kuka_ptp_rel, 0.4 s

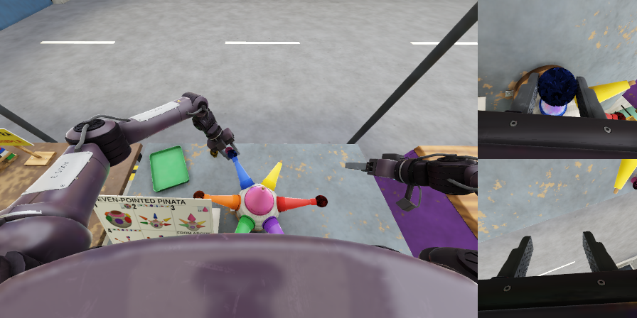R joints 43 119 -71 128 -22 9 -68, 392 -406 1086, 55 26 -80, 0 95 31, 62. L joints 72 20 -90 58 -67 21 138, 535 26 952, -20 -51 -84, 23 -85 47, 45. Torso joints 862. Base. Head 0 57. Camera 126 -2 1559, 54 0 -84, 0 -100 0

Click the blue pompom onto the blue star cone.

R: PTP_REL {A1 -0.07, A2 -0.38, A3 0.34, A4 -0.03, A5 -0.35, A6 -0.31, A7 0.19}
L: PTP_REL {A1 0.49, A2 -0.72, A3 -0.51, A4 -2.17, A5 -0.45, A6 1.20, A7 -1.19}
L: GRIP(38.0)
SET_base({forward -0.4, left -0.2, turn_left -0.05})
